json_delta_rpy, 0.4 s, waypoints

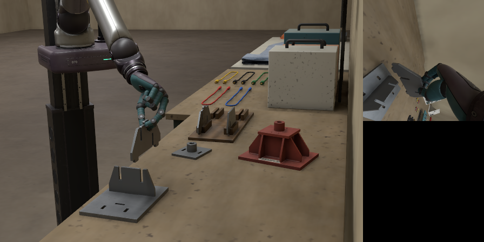R 776 -19 189, 50 -50 -71, 69 72 -2, 1, tips 15 37 124, 24 53 126, 6 53 126, -10 43 56, -22 42 51. Base. Camera 1930 -482 521, -87 42 -26, 44 90 -2

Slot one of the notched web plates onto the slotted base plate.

{"arm": {"position": {"x": 38.3, "y": -46.9, "z": -25.5}, "rotation": {"roll": 0.6, "pitch": -0.5, "yaw": 0.0}, "grip": 0.00, "thumb": {"thumb_x": 0.0, "thumb_y": 19.0, "thumb_z": -7.0}, "index": {"index_x": -2.3, "index_y": -9.6, "index_z": -3.8}, "middle": {"middle_x": -0.8, "middle_y": -10.2, "middle_z": -5.3}, "ring": {"ring_x": -0.2, "ring_y": -0.2, "ring_z": -0.1}, "little": {"little_x": 0.5, "little_y": -0.4, "little_z": 0.3}}, "base": {"forward": -0.2, "left": 0.2, "turn_left": 0.0}}
